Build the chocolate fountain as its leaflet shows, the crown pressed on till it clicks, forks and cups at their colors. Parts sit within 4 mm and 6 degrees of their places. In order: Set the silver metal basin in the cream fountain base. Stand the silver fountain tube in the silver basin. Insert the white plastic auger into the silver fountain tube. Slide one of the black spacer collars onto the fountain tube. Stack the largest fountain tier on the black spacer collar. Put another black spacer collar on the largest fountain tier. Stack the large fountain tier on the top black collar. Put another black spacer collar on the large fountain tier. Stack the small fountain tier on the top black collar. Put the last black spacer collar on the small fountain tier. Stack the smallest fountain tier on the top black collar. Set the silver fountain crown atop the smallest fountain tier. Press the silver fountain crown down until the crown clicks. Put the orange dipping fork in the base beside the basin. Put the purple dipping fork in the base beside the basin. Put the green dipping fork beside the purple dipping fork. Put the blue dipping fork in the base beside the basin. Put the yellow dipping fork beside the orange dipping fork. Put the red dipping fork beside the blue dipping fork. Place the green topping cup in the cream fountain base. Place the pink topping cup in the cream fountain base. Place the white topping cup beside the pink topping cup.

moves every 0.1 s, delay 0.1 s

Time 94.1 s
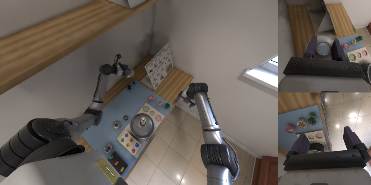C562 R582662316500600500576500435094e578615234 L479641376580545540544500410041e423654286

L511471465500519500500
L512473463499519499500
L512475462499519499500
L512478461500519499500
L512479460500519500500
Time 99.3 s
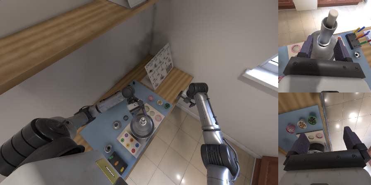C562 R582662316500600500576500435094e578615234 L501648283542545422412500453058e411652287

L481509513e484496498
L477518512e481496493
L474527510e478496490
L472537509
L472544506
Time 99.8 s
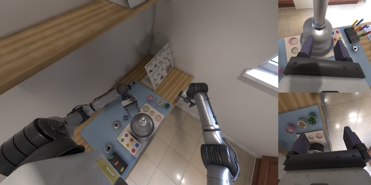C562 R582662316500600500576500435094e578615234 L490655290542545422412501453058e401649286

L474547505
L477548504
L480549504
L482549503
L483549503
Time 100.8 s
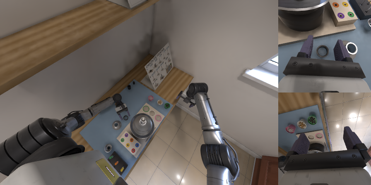C562 R582662316500600500576500435094e578615234 L470701295542545421412500453058e396650278

L500500500
hold
L500504500
L500513500
L500518500
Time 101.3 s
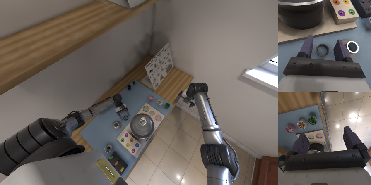C562 R582662316500600500576500435094e578615234 L470703295542546422412500453058e397650278

L501518500
L500513500
L500506500
hold
hold
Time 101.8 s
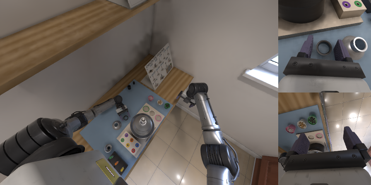C562 R582662316500600500576500435094e578615234 L470709295542545422412500453058e400652278

L500500500500500500460
L500500500500500500460
L500500500500500500460
L500500500500500500460
L500500500500500500460
L500500500500500500490
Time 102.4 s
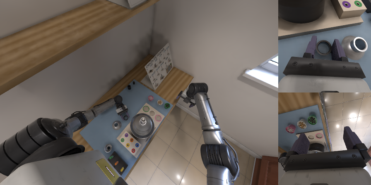C562 R582662316500600500576500435094e578615234 L470709295542545422412500453041e400652278

L500498500500500500490
L500488500500500500490
L500477500
L501465499500501501500
L503456498499502500500
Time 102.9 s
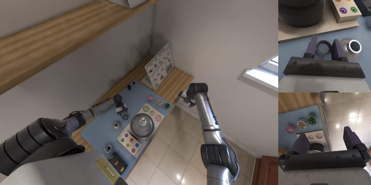C562 R582662316500600500576500435094e578615234 L470703295542546422412500453040e398651278

L504452498499503500500
L504450498499503500500
L505449497500503500500
L507449496500503499500
L508449495499503499500
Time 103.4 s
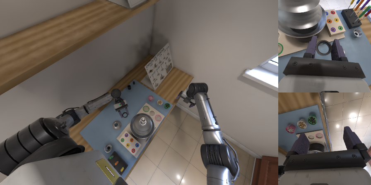C562 R582662316500600500576500435094e578615234 L473676293538546420409500458040e391646281

L509449495499503500500e496488520
L511449495499503500500e498487524
L512450494499503500500e505492522
L515452492499503500500e512497518
L518453490500503500500e518500518
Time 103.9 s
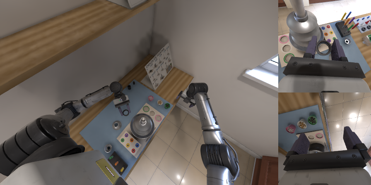C562 R582662316500600500576500435094e578615234 L478649290533546417407499463040e390641291

L522454489500503499500
L525458487499503499500
L528465485499502500500
L530472484499502500500
L532480483500502500500e542508509
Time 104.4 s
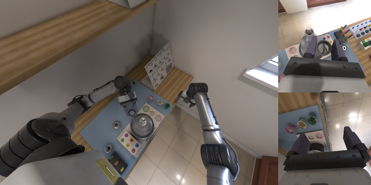C562 R582662316500600500576500435094e578615234 L491628283529546416405499467040e404641301

L532487483500502499500
L528495485
L521500489500501500500
L512501494
hold
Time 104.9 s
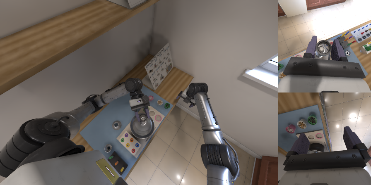C562 R582662316500600500576500435094e578615234 L505623275526546415404500471040e423644304

hold
hold
L500510500
L500520500
L499523500
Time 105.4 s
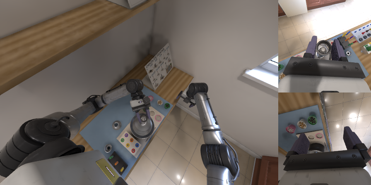C562 R582662316500600500576500435094e578615234 L505626275526546415404500470040e423645303

L499522500e494506489
L500523500
L500525500
L500529500
L500531500
